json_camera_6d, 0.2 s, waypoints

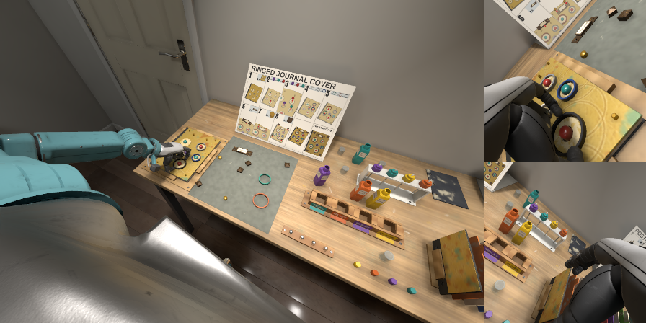R 446 201 312, 0 63 78, 56 -64 52, 96, tips 15 -12 123, 21 106 124, 4 106 125. L -251 13 732, 0 63 78, -60 62 -50, 32, tips 17 -16 108, 16 -81 110, 6 -45 63. Base. Head 34 51. Camera 598, 0 -63 -78
{"right": {"position": [0.446, 0.201, 0.312], "rotation": [-0.829, -0.434, 0.353, 0.560, -0.642, 0.524], "gripper": 0.096, "thumb": [0.015, -0.012, 0.123], "index": [0.021, 0.106, 0.124], "middle": [0.004, 0.106, 0.125]}, "left": {"position": [-0.251, 0.013, 0.732], "rotation": [0.800, 0.464, -0.381, -0.600, 0.622, -0.503], "gripper": 0.032, "thumb": [0.017, -0.016, 0.108], "index": [0.016, -0.081, 0.110], "middle": [0.006, -0.045, 0.063]}, "base": [0.000, 0.000, 0.000], "head": [0.594, 0.889]}

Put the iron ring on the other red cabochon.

{"right": {"position": [0.446, 0.201, 0.312], "rotation": [-0.829, -0.434, 0.353, 0.559, -0.643, 0.523], "gripper": 0.096, "thumb": [0.015, -0.012, 0.123], "index": [0.021, 0.106, 0.124], "middle": [0.004, 0.106, 0.125]}, "left": {"position": [-0.251, 0.013, 0.733], "rotation": [0.797, 0.468, -0.383, -0.605, 0.616, -0.505], "gripper": 0.037, "thumb": [0.016, -0.011, 0.112], "index": [0.016, -0.084, 0.116], "middle": [0.006, -0.045, 0.064]}, "base": [0.000, 0.000, 0.000], "head": [0.583, 0.890]}
